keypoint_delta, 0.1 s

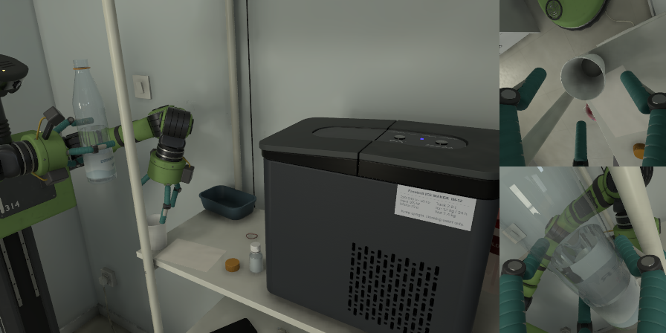R -341 232 805, 60 5 80, 80 0 -60, 81. L -244 426 845, -31 95 0, 53 17 83, 89. Camera 530, -1 35 94, 100 4 0

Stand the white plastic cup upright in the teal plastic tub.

R500499500503501498496500503 L496513501
